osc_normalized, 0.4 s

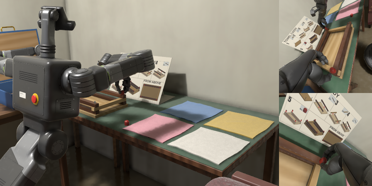R 534 26 859, 1 0 -100, 98 -17 1, 14, tips 16 31 124, 24 62 125, 6 59 124, -10 43 56, -22 41 51. L 352 360 905, 1 0 -100, -71 71 0, 38, tips 15 -20 124, 24 -73 125, 6 -73 125, -10 -41 66, -21 -39 59. Base. Camera -674 -1133 1349, 73 62 -29, 64 -77 -3

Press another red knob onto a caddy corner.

[-0.003, 0.002, -0.043, 0.000, 0.000, 0.000, 0.99, 0.000, 0.000, 0.000, 0.005, 0.024, 0.017, 0.000, -0.019, -0.009, 0.000, 0.000, 0.000, 0.000, 0.000, 0.000, -0.003, 0.000, 0.001, 0.000, -0.003, 0.000, 0.21, 0.000, 0.000, 0.000, 0.000, 0.000, 0.000, 0.000, 0.000, 0.000, 0.000, 0.000, 0.000, 0.000, 0.000, 0.000, 0.000, 0.000, 0.000]
